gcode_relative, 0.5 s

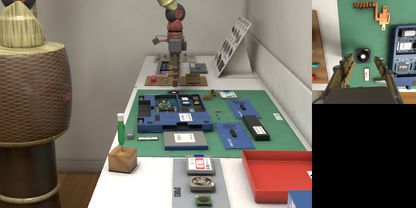R 547 319 64, -1 0 -100, 26 -97 0, 64. Base. Camera 939 -1521 511, -24 93 -28, 97 25 -1

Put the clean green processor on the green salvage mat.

G91 G1 X3.1 Y-100.8 Z25.4 A-1.2 B11.3 C1.9 S40.7
